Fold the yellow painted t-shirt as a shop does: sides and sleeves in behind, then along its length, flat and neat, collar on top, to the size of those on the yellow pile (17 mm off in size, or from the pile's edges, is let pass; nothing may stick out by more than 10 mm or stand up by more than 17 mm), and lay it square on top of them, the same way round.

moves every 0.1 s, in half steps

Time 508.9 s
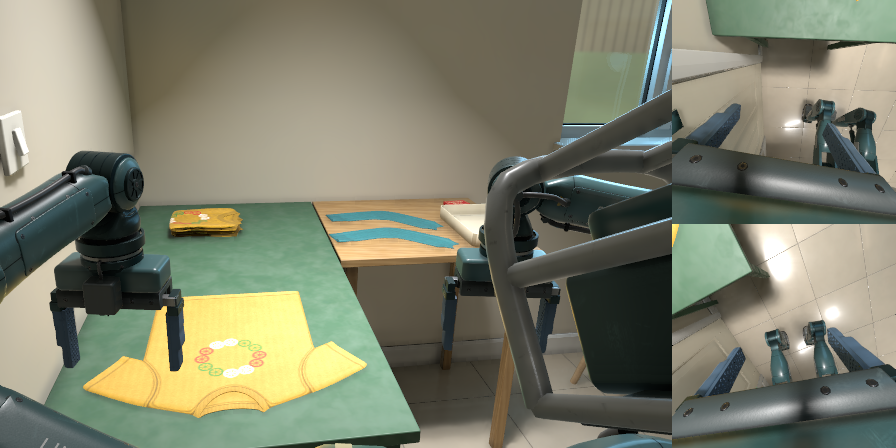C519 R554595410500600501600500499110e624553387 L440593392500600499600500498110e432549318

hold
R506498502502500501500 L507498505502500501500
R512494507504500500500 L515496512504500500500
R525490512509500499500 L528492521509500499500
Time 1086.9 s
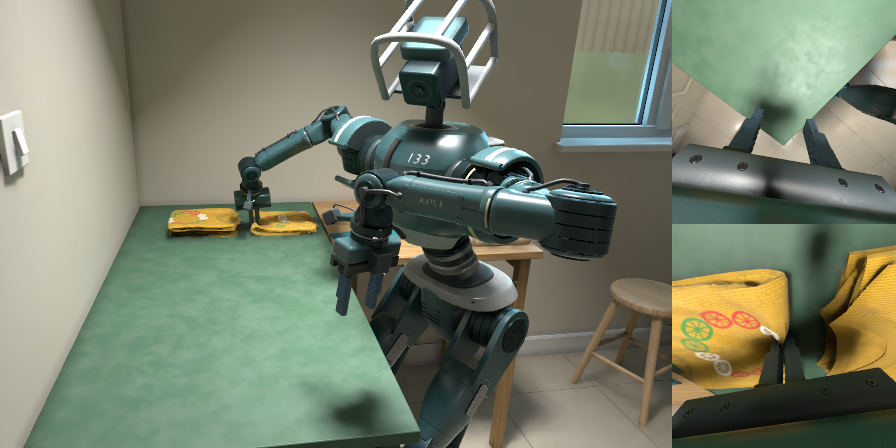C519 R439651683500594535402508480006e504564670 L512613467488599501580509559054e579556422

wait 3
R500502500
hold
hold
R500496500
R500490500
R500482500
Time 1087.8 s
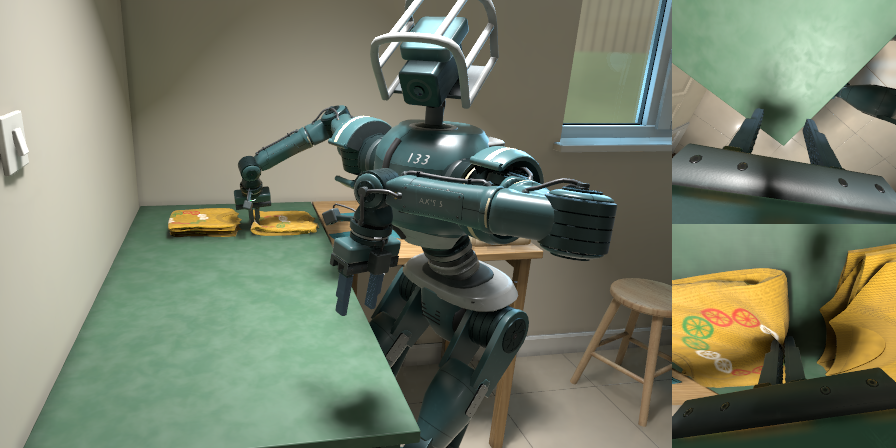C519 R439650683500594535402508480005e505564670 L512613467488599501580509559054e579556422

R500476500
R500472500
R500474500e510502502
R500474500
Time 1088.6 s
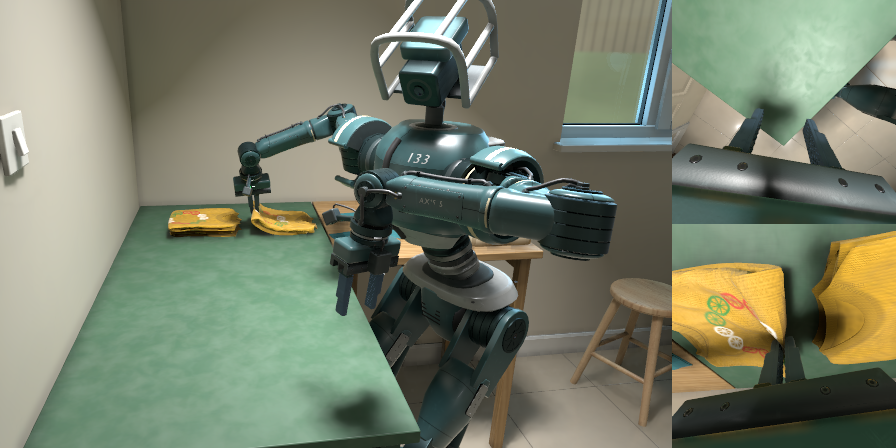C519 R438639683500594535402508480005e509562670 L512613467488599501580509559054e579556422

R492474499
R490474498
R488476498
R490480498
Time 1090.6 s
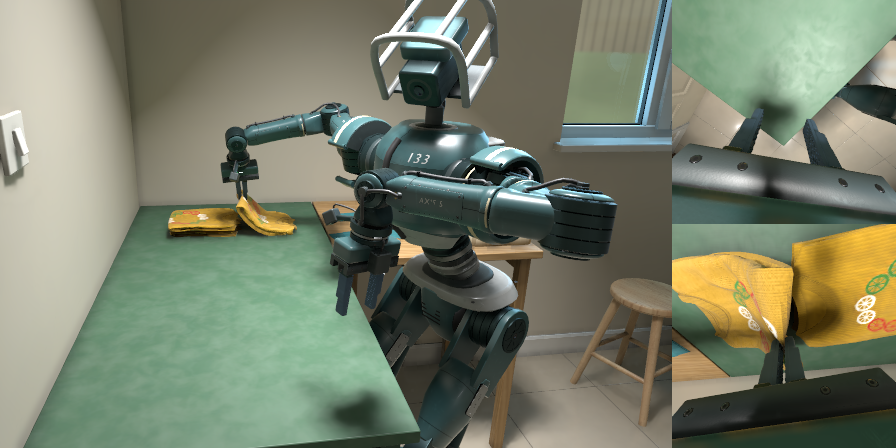C519 R429628681500594535402508480005e502562669 L512613467488599501580509559054e579556422

R474492494e480512497
R472494494
R472496496
R474498496
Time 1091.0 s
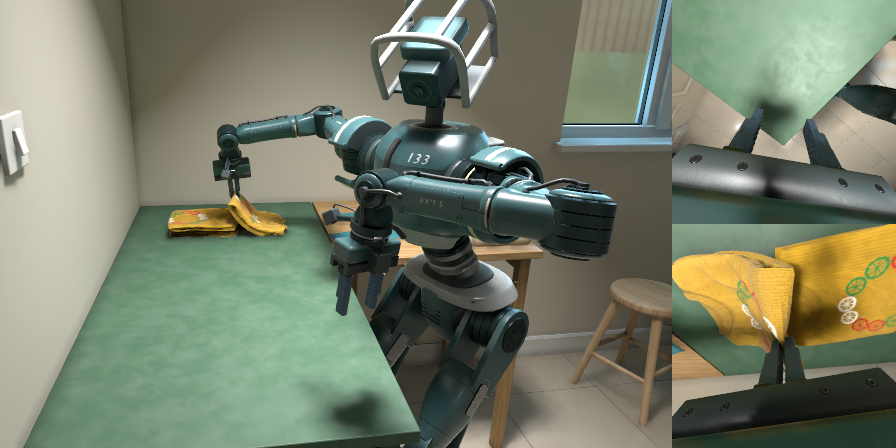C519 R423627680501594535402508480005e497564668 L512613467488599501580509559054e579556422

R474498494
R472498494
R472498494
R472498496
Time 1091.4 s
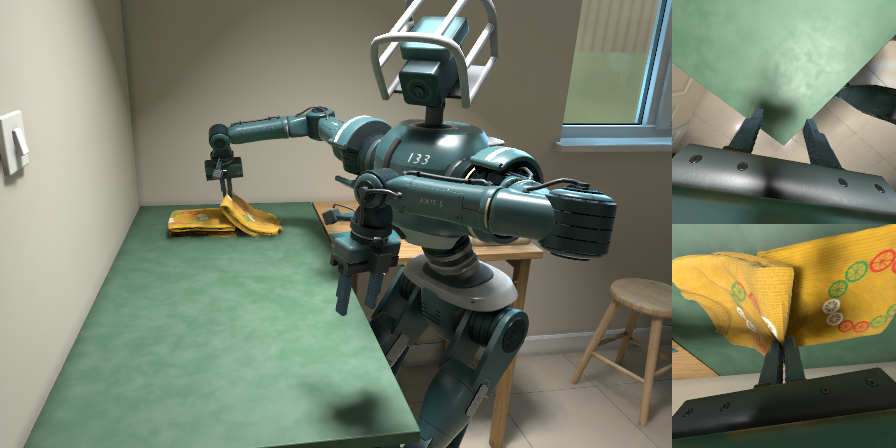C519 R417626679501594535402508480005e491565667 L512613467488599501580509559054e579556422

R472498496
R472500494
R472500496
R472500496
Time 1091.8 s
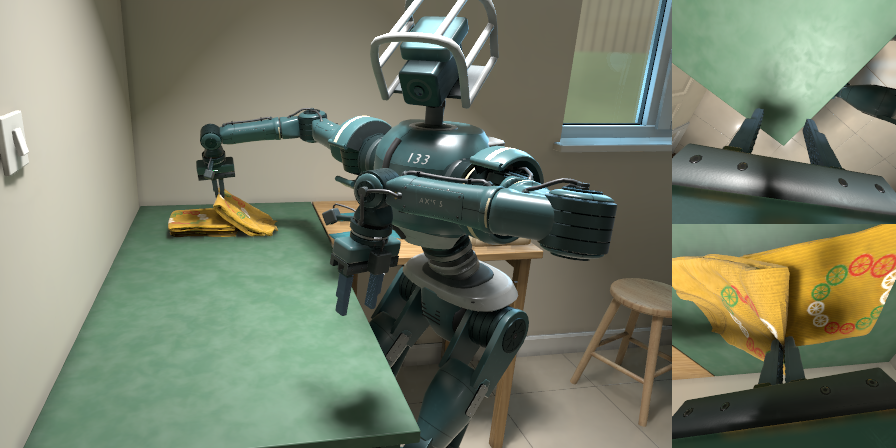C519 R411626678501594535402508480005e486566664 L512613467488599501580509559054e579556422

R474500494
R476500495
R482498497
R488500498
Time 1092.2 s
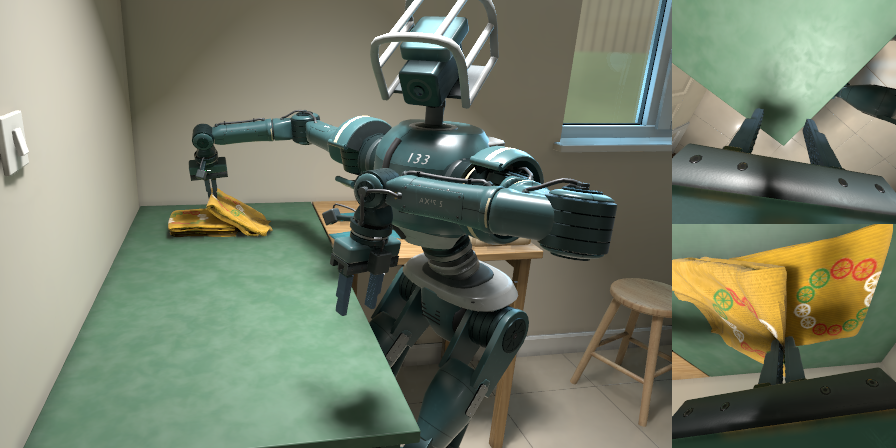C519 R406626677500594535402508480005e481567662 L512613467488599501580509559054e579556422

hold
R498500499
hold
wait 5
R496500499
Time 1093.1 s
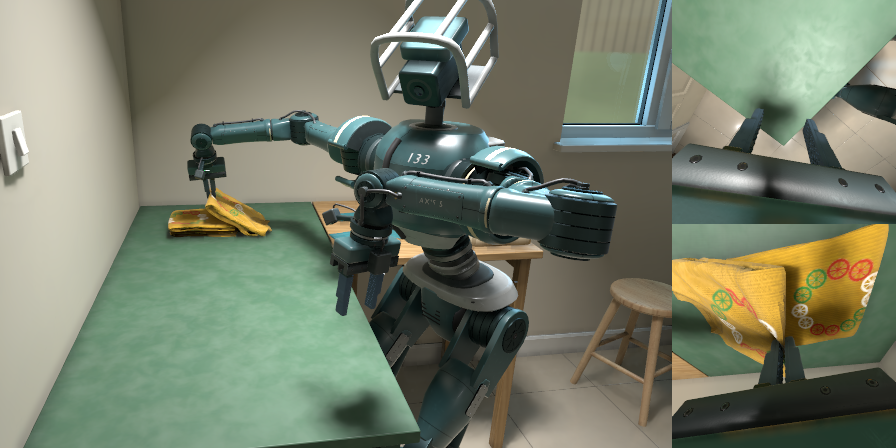C519 R405626677500594535402508480005e480567662 L512613467488599501580509559054e579556422

R490500498
R484502496
R480504497502500501500
R478504496
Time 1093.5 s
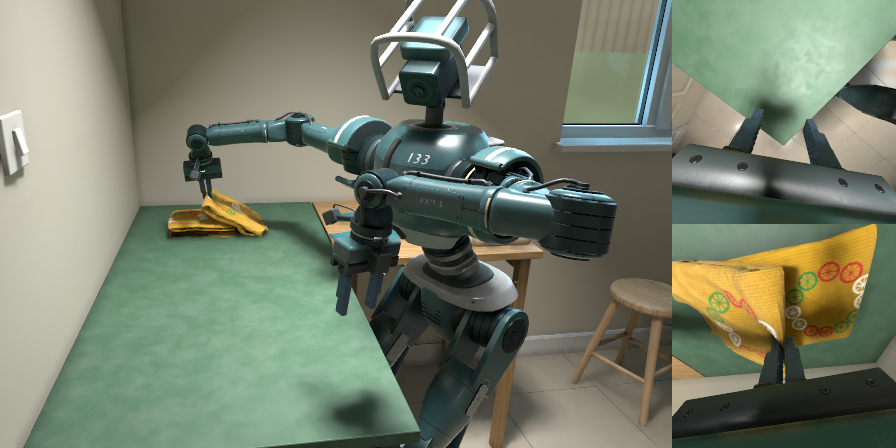C519 R402627676500593536402508480005e477568660 L512613467488599501580509559054e579556422

R476504495501500503500
R476506495
R476508495
R476508495
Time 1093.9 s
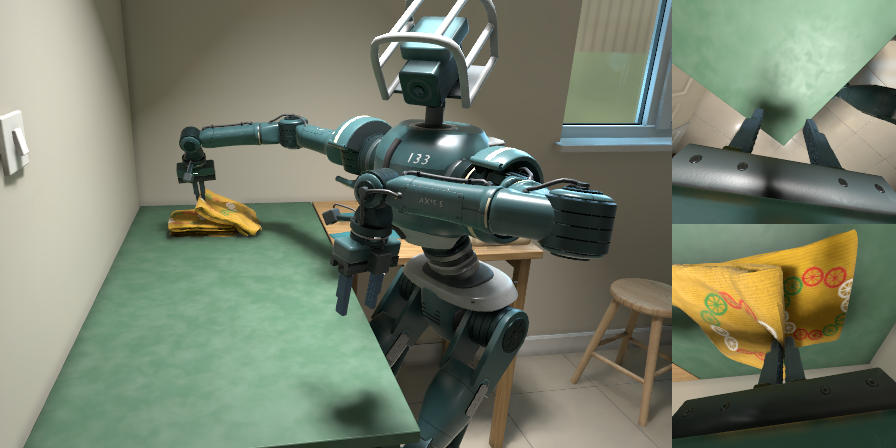C519 R397628675500593536402507480005e473570657 L512613467488599501580509559054e579556422

R476508495501498503500
R478508496
R480508497
R478510496
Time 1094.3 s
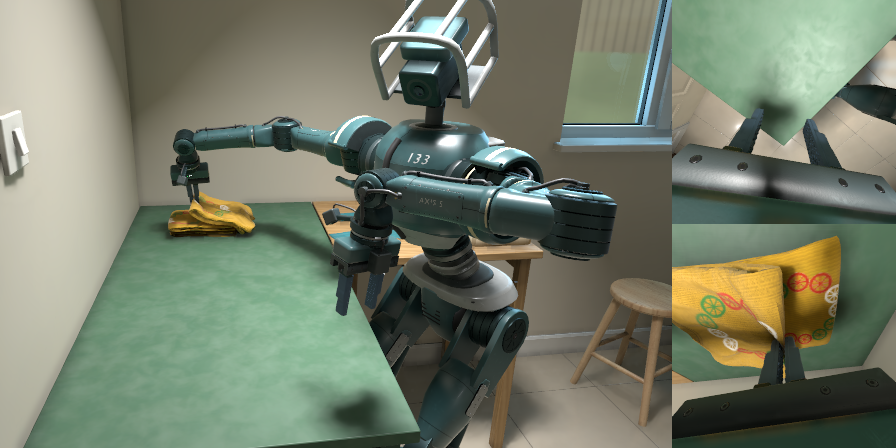C519 R392630674498593536402506479005e469571654 L512613467488599501580509559054e579556422

R478512496
R480514497499500502500
R482514497
R482516497501500503500
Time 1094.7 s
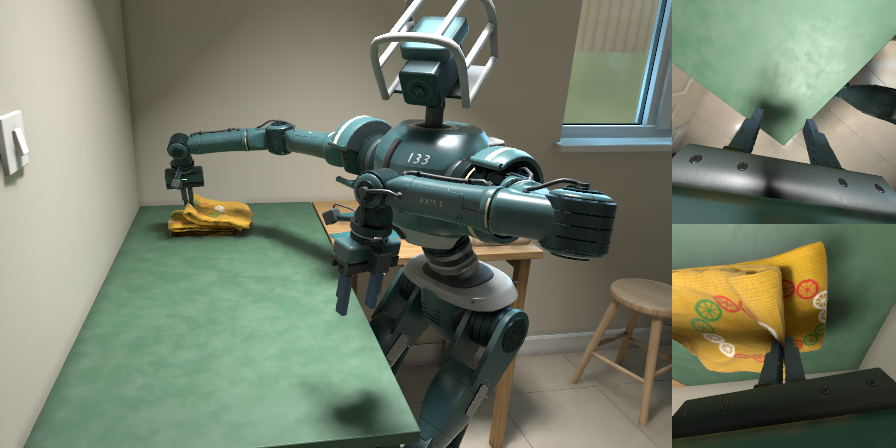C519 R388633673498593536402505479005e464573650 L512613467488599501580509559054e579556422

R482516495
R488512498
R492506499
R496504500
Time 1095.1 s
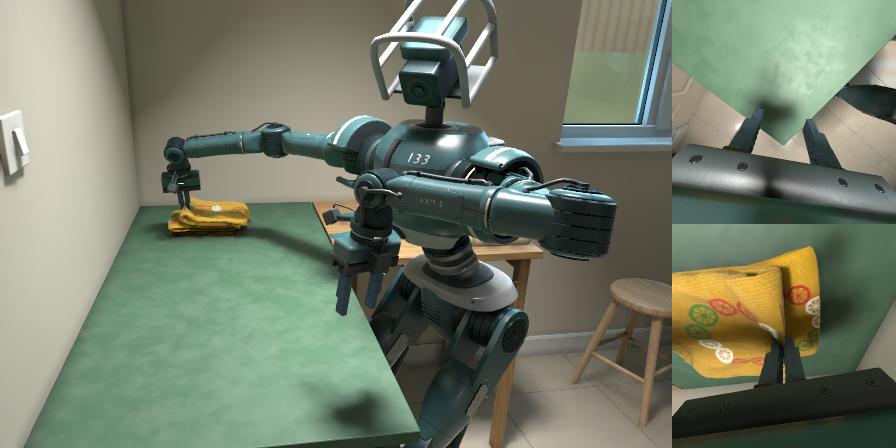C519 R385635673497593536402505479005e462574647 L512613467488599501580509559054e579556422

hold
hold
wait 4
R494500498
R491502496500498500500
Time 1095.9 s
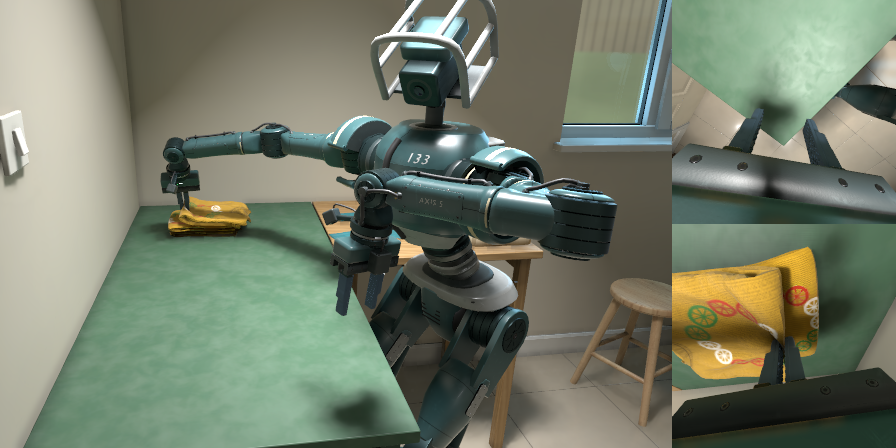C519 R384636673497593536402505479005e461575647 L512613467488599501580509559054e579556422

R486504497
R485506499499498502500
R484508496
R484508496502496501500
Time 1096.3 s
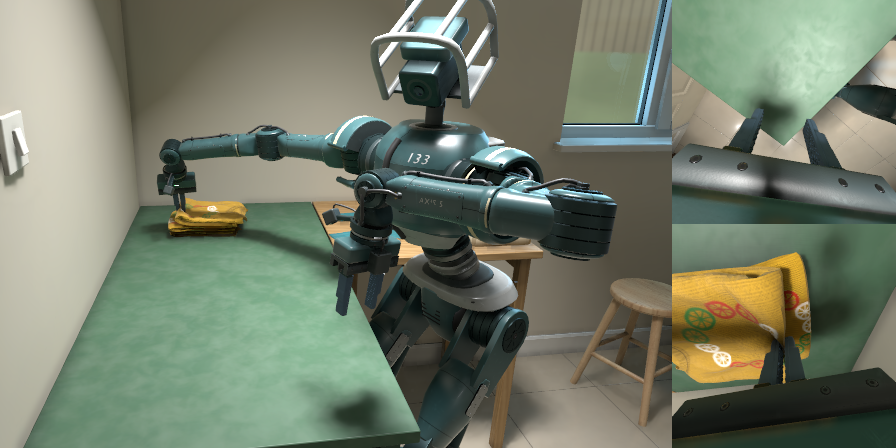C519 R381637672496593536403504478005e458576643 L512613467488599501580509559054e579556422

R486510497
R487510499502498501500
R490512498501498503500
R490514498501496503500
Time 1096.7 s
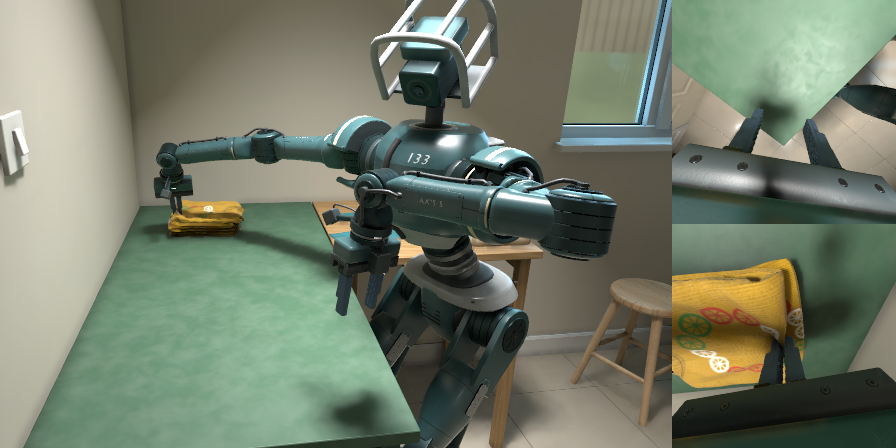C519 R379639671494593537403503476005e456577640 L512613467488599501580509559054e579556422

R492512499
R494510498
R496506499
hold
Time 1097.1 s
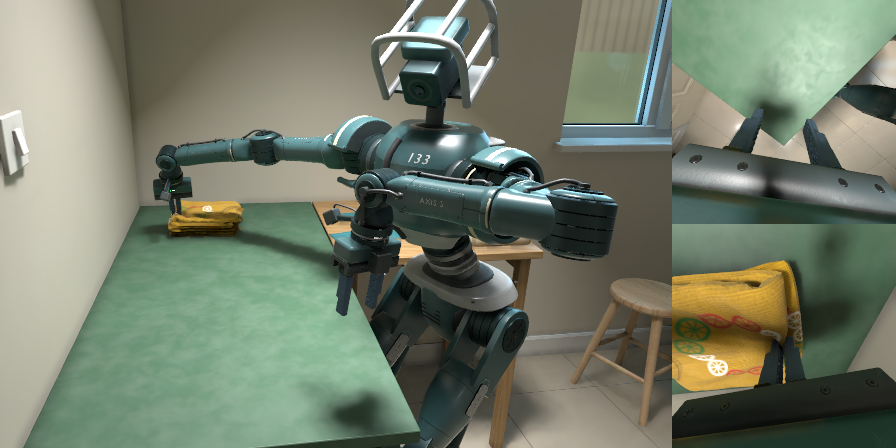C519 R378640671494593537403504475006e455578639 L512613467488599501580509559054e579556422

hold
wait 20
R496504499499498502500
R496502499
R496500499499500504500
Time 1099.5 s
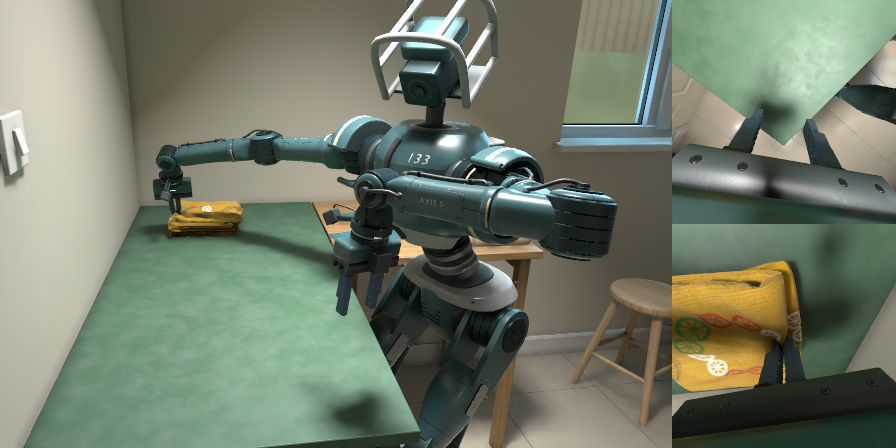C519 R378640671493593537403503474005e455578639 L512613467488599501580509559054e579556422

R494498498
R496498499499500504500
R496498499
R496500499499498502500
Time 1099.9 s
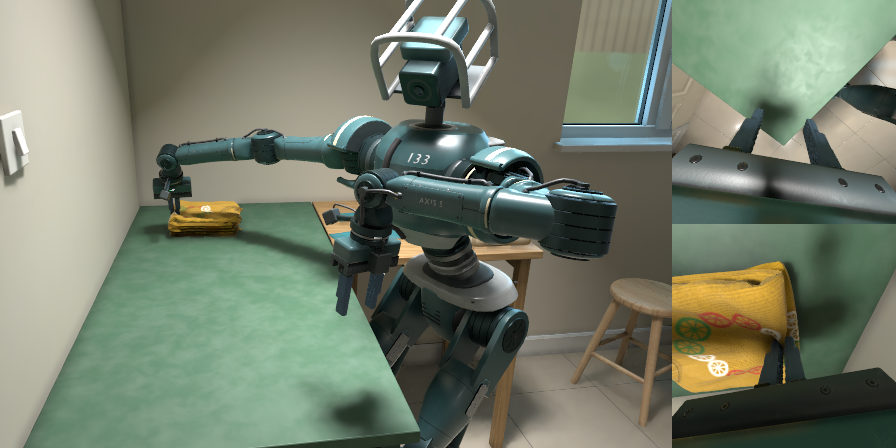C519 R377640671491593536403501475005e456578640 L512613467488599501580509559054e579556422

R494500498499498502500
R496502499500500504500
R496502499500500504500
hold
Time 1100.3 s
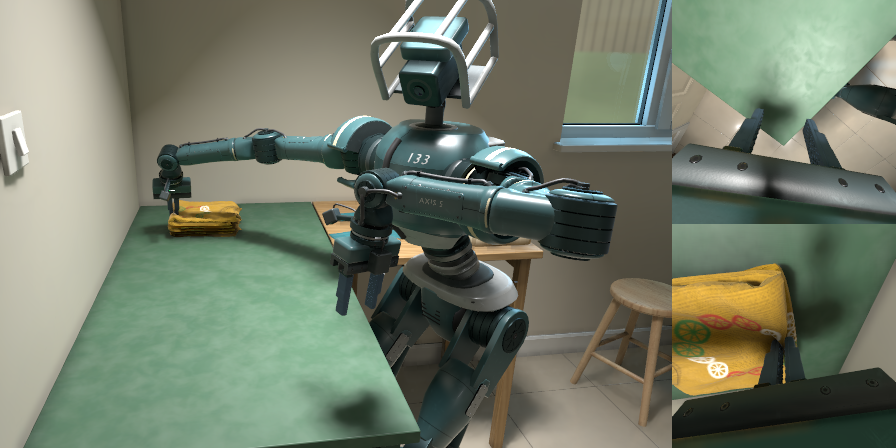C519 R376640671489592536403498474005e456578641 L512613467488599501580509559054e579556422

R496502499499498502500
hold
hold
R499502502
hold
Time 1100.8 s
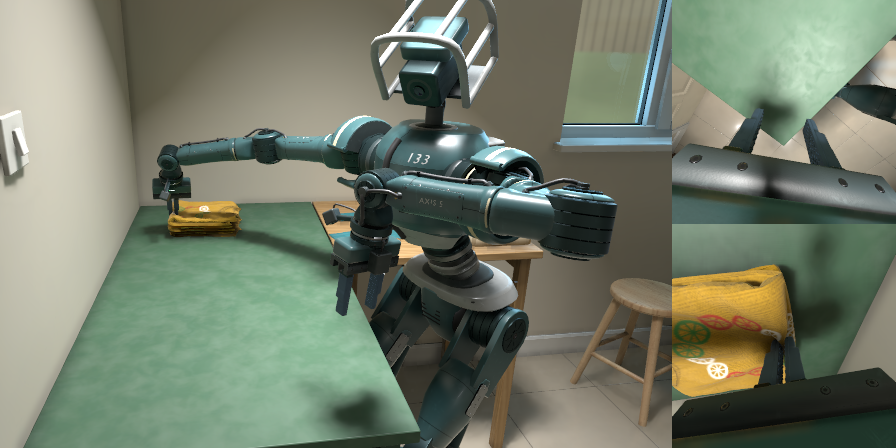C519 R376640671488592536404498473005e456578641 L512613467488599501580509559054e579556422

hold
R498502499500500500508
R496502499500500500510
R494500500500500500506
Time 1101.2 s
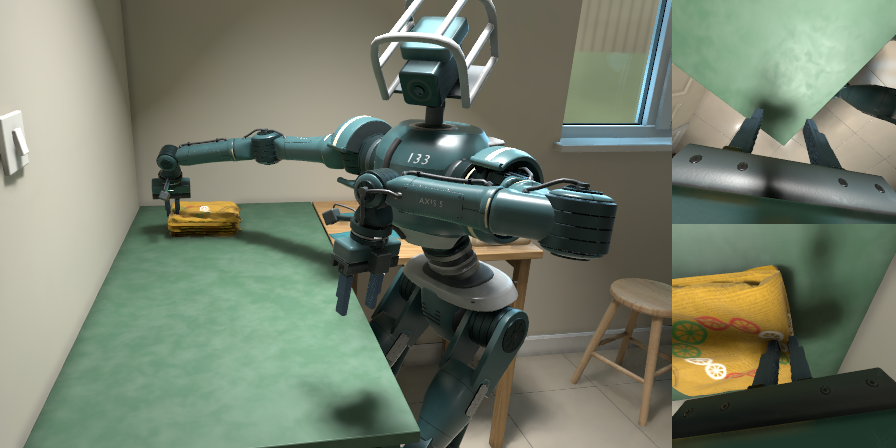C519 R375640670488593536404498473015e456578640 L512613467488599501580509559054e579556422

R494500500500500500505
R492500499
R492500499500500500509
R492500499
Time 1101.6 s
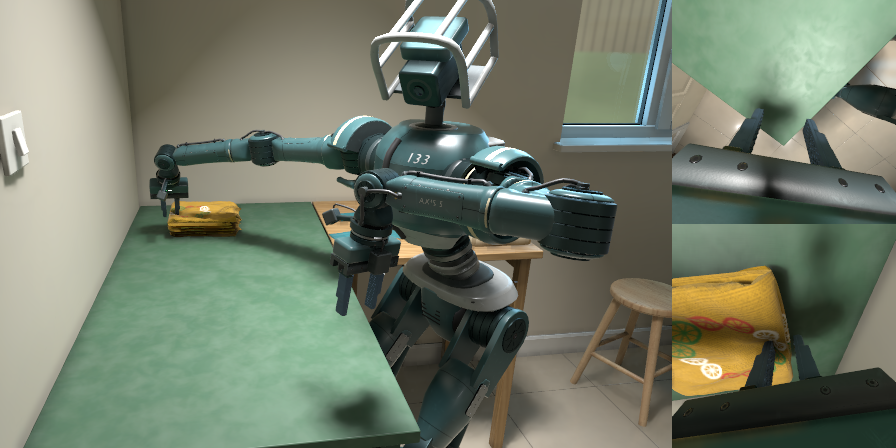C519 R374640670488593536404498473026e454578638 L512613467488599501580509559054e579556422

R494500500500500500508
R494500500
R493500497500500500504
R494500498
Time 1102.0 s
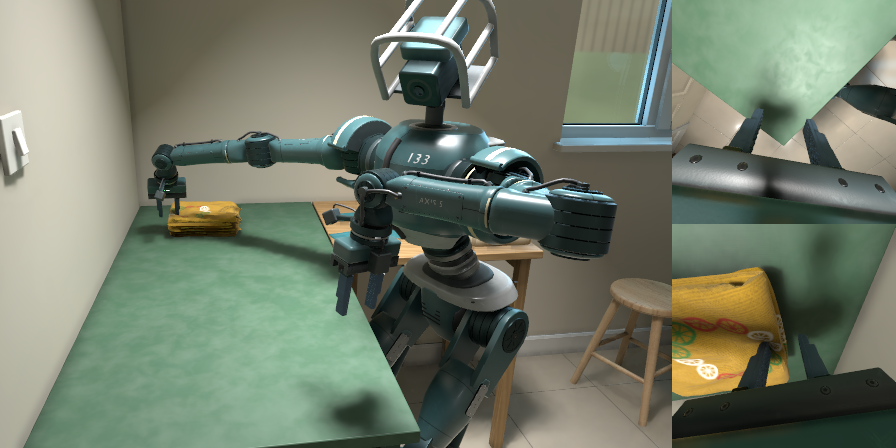C519 R372640670488593536404498474038e452579634 L512613467488599501580509559054e579556422

R496498500
R496494499
R499492497
R501486496
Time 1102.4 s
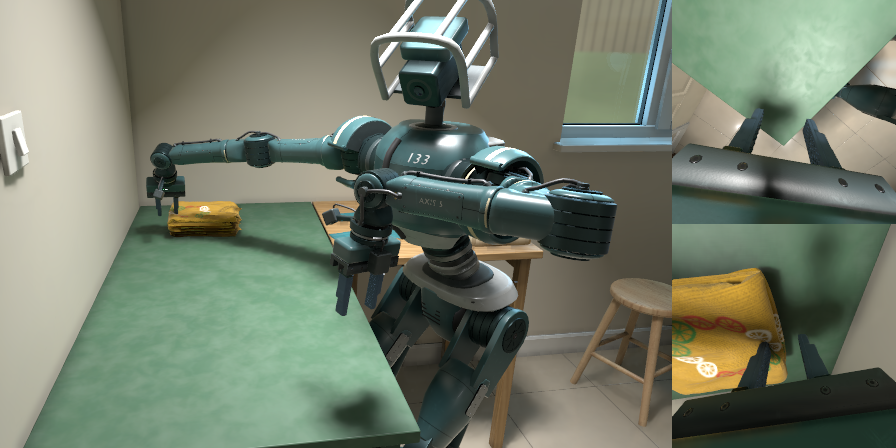C519 R372638670488593536404498473038e451579633 L512613467488599501580509559054e579556422

R503482497500502500503
R502482494
R502482494
R502482494
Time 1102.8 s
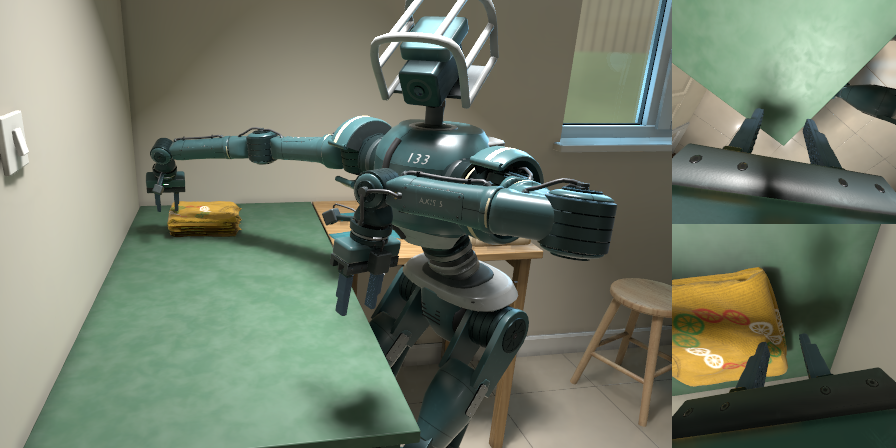C519 R373634668488593536403498474041e453577636 L512613467488599501580509559054e579556422

R501482496
R502482494
R504482495
R501486496
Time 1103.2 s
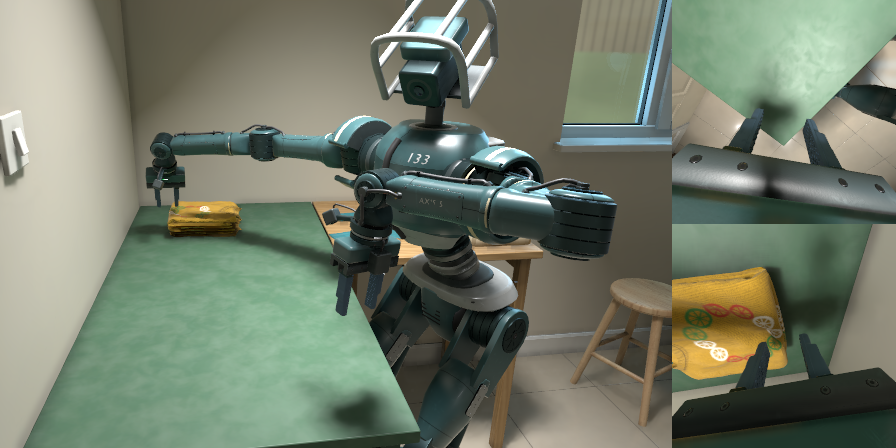C519 R373630667488593536403498474041e454575638 L512613467488599501580509559054e579556422

R501490498
R501494498
hold
hold
hold
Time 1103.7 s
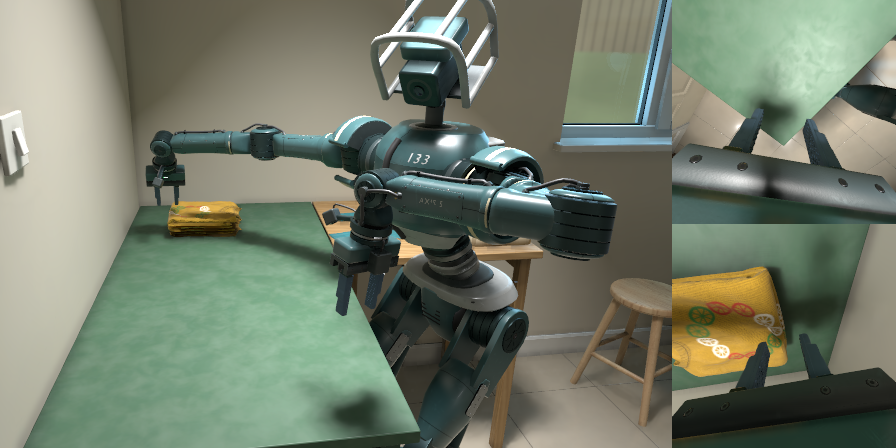C519 R373629667488593536403498474041e454575639 L512613467488599501580509559054e579556422

R506496500
R517492500500502500503
R530486501
R539484500
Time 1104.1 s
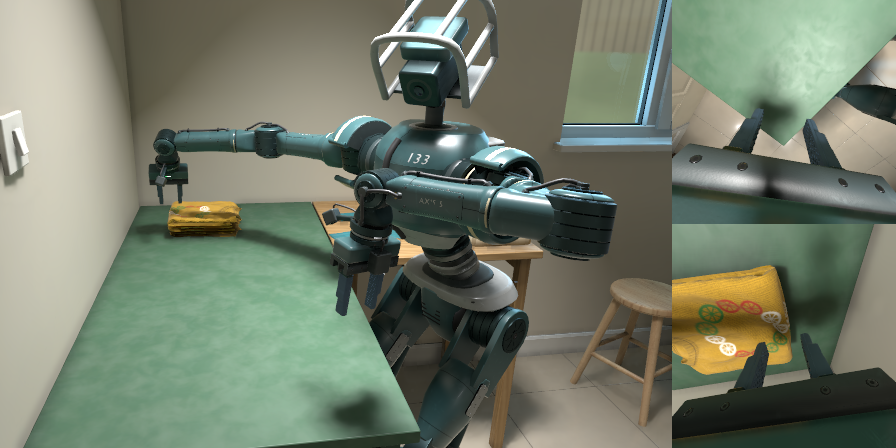C519 R377628667489593536403498475044e458574644 L512613467488599501580509559054e579556422

R547482501499502497500
R551480502
R551480502501502498500
R551484502
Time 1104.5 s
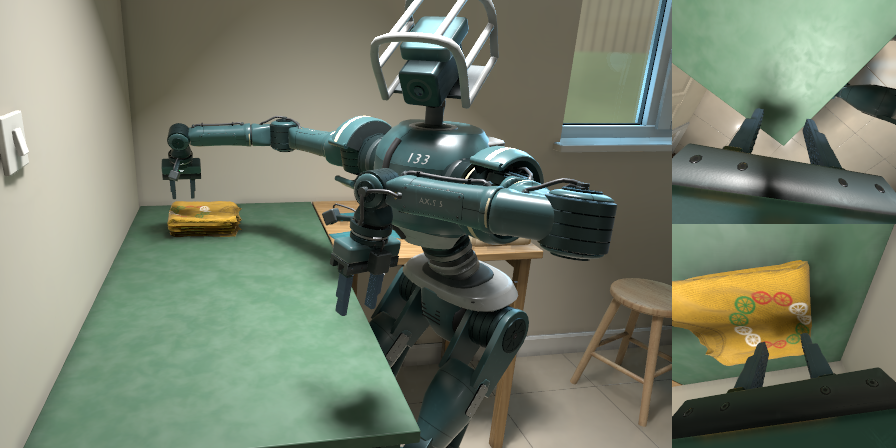C519 R387623668490593537403499476044e468571653 L512613467488599501580509559054e579556422

R552488503499502497503
R552490503
R552494503e546494530
R554496504501500498500e547498529
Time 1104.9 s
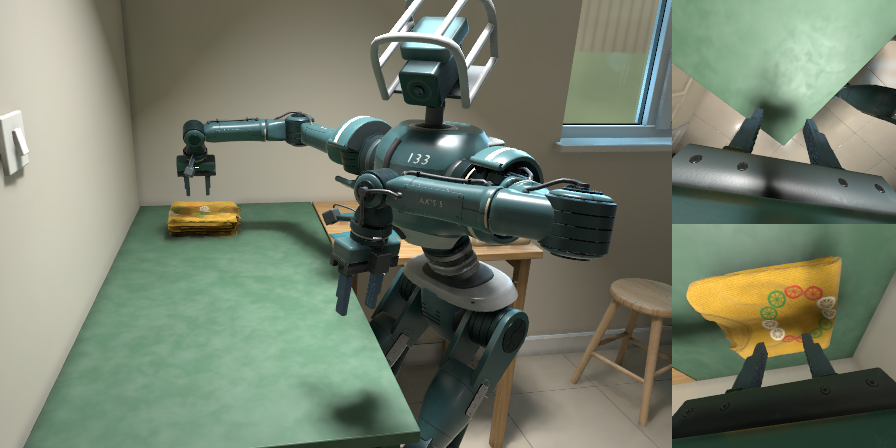C519 R399621668491593536403500477047e478568660 L512613467488599502580509559054e579556422

R554496504501502498500e546498526
R554498505
R554500505
R555500506499502497503
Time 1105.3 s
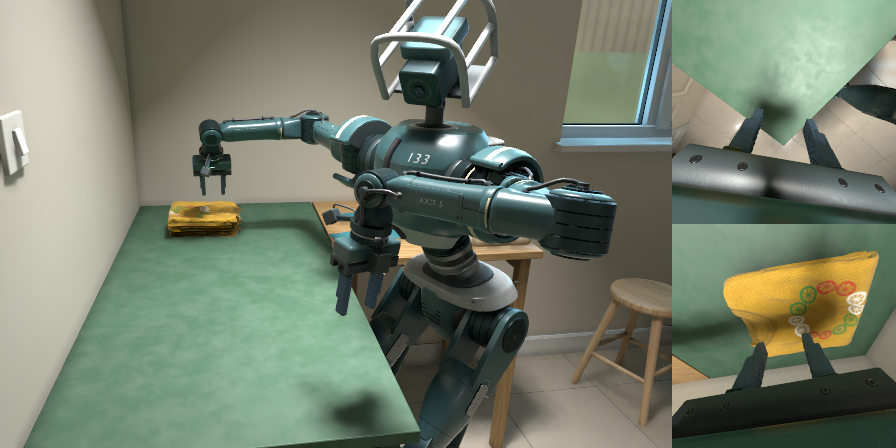C519 R410621669492593537403500478047e489567666 L512613467488599501580509559054e579556422

R556498504
R554498505
R552498505
R547500505
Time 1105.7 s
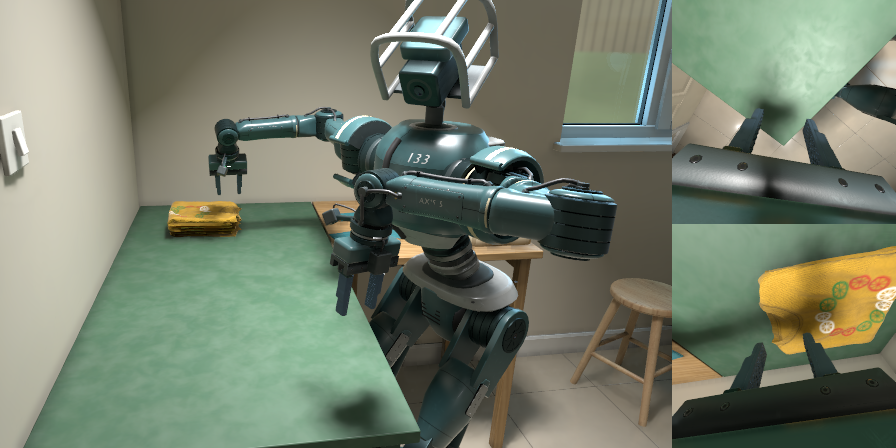C519 R422621670493593537402501478050e499565669 L512613467488599501580509559054e579556422

R535500505
R525500503
R513500501
hold
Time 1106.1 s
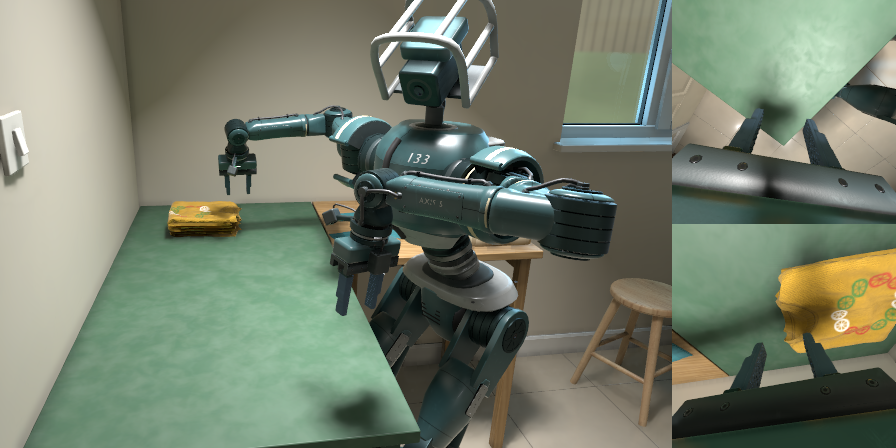C519 R428621671493593537402501478050e505565670 L512613467488599501580509559054e579556422

hold
R493500502
R487502501500502500500
R478504502
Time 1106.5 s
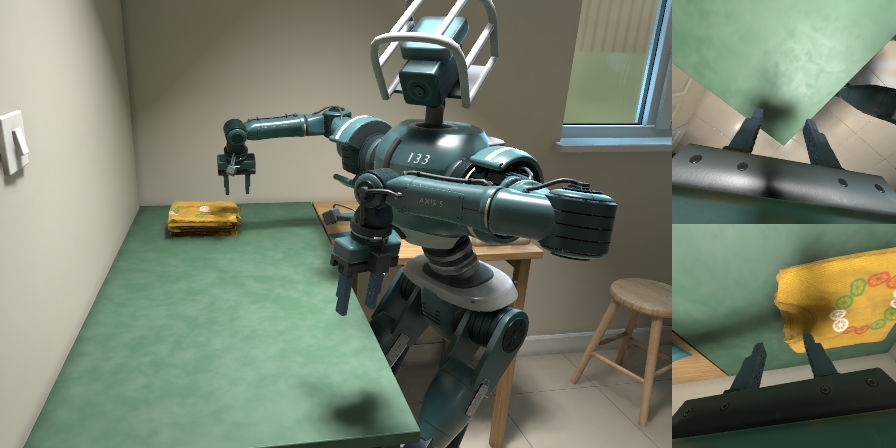C519 R427621671493593537402501479050e503565670 L512613467488599501580509559054e579556422

R471508504498502499500
R466510504
R464512504497500501500
R464512504497500501500
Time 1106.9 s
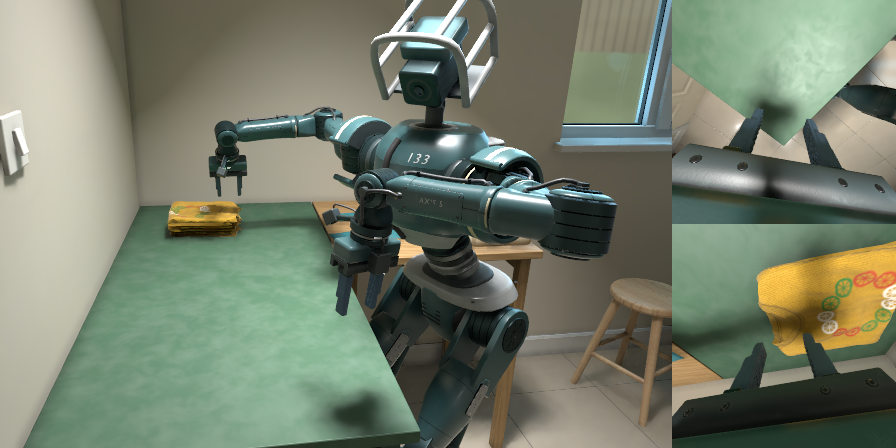C519 R420623672494593535402501480050e497565668 L512613467488599501580509559054e579556422

R466512504497502501500
R466514504497502501500
R469516503497502501497
R471518504
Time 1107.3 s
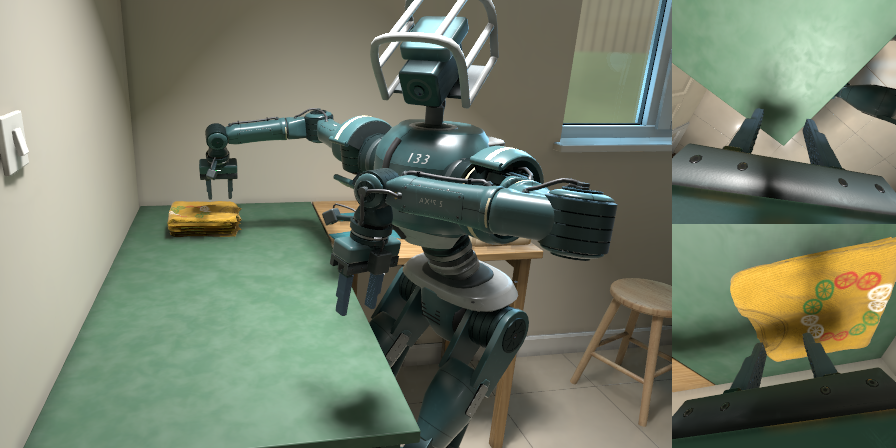C519 R413626673494594533402500481047e490567666 L512613467488599501580509559054e579556422

R473518505498500499500
R475518503
R477518504497502501500
R475522503497502501500
